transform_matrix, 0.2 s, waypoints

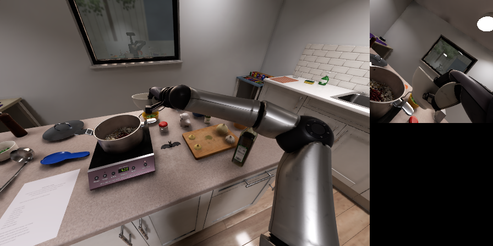R 611 -46 1232, 49 32 -81, 83 12 55, 0, tips 13 32 102, 17 44 105, 4 42 102, -10 42 101. Base. Head -19 35. Camera 135 -30 1464, 77 -26 -58, -32 -95 0
matrix: -0.272 0.829 0.489 0.611 0.939 0.118 0.322 -0.046 0.209 0.547 -0.811 1.232; gripper: 0.000; thumb: 0.013 0.032 0.102; index: 0.017 0.044 0.105; middle: 0.004 0.042 0.102; ring: -0.010 0.042 0.101
base: 0.000 0.000 0.000
head: -0.328 0.618

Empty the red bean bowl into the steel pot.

matrix: -0.261 0.825 0.502 0.606 0.945 0.112 0.308 -0.121 0.198 0.555 -0.808 1.246; thumb: 0.013 0.063 0.084; index: 0.015 0.021 0.092; middle: 0.004 0.030 0.095; ring: -0.009 0.038 0.099
base: 0.000 0.001 0.000
head: -0.322 0.619
